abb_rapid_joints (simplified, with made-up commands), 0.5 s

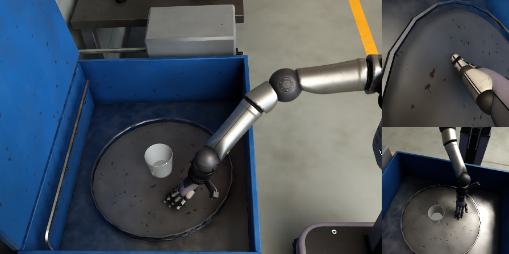R joints 89 4 48 50 102 42 -135, 604 1 9, -29 -2 -96, 95 8 -29, 29, tips 46 87 63, 22 121 81, 4 136 76, -15 124 79. Torso joints 758. Camera 512 675 1186, 8 -63 -77, -100 -4 -7
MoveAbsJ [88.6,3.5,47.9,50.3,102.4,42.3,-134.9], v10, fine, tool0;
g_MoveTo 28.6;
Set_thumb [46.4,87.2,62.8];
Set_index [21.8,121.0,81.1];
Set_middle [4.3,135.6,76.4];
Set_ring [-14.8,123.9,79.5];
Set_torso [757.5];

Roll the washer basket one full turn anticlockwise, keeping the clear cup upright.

MoveAbsJ [96.3,15.6,44.1,72.9,101.5,43.6,-125.2], v200, fine, tool0;
g_MoveTo 12.1;
Set_thumb [46.5,87.1,62.8];
Set_index [22.4,120.7,81.3];
Set_middle [5.5,121.9,92.6];
Set_ring [-14.7,119.5,83.4];
